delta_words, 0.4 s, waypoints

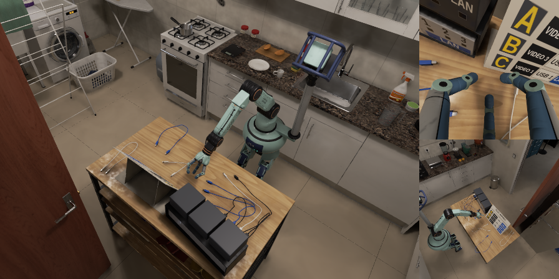R -9 1442 1093, -48 76 -44, -65 3 76, 46, tips 0 -31 147, 26 16 146, -27 16 146. Base. Camera 1574, 4 72 69, 100 -6 0

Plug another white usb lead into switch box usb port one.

R left 96 down 81 away 102 tipaway 1 cw 9 tipleft 1 close 1t500501499i500500500m500500500 B500500500
